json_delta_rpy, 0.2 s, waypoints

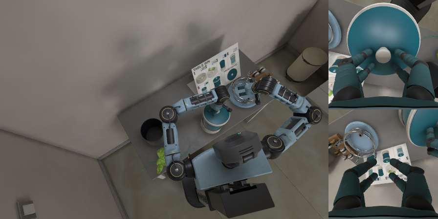R 424 -270 360, 42 0 -91, 0 100 0, 26, tips 19 -21 131, 19 21 131, -19 21 131, -19 -21 131. L 388 -95 249, 0 -1 -100, -57 82 -1, 46, tips 19 31 131, 19 -31 131, -19 -28 131, -19 27 131. Base. Camera 3 230 1313, 40 -1 -91, -22 -97 -9

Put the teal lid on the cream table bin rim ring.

{"right": {"position": {"x": 0.0, "y": -0.1, "z": 0.0}, "grip": 0.24, "thumb": {"thumb_x": 0.0, "thumb_y": -0.2, "thumb_z": -0.1}, "index": {"index_x": 0.0, "index_y": 0.5, "index_z": 0.1}, "middle": {"middle_x": 0.0, "middle_y": 0.3, "middle_z": 0.0}, "ring": {"ring_x": 0.0, "ring_y": -0.1, "ring_z": -0.1}}, "left": {"position": {"x": 0.2, "y": -0.1, "z": -0.1}, "thumb": {"thumb_x": 0.0, "thumb_y": -0.7, "thumb_z": 0.2}, "index": {"index_x": 0.0, "index_y": 0.1, "index_z": 0.3}, "middle": {"middle_x": 0.0, "middle_y": -2.7, "middle_z": 0.0}, "ring": {"ring_x": 0.0, "ring_y": 2.6, "ring_z": -0.1}}, "base": {"forward": -0.3, "left": 0.1, "turn_left": 0.0}}
